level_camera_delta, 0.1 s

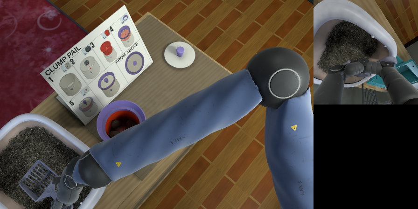R -305 980 114, -44 89 -10, -3 -13 -99, 0, tips 0 -2 164, 15 -26 119, -15 32 178. Base. Camera 1173, 0 92 40, 100 0 0

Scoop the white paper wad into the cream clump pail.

R475487507490497484500t500505498i500500500m500484495 B500500500
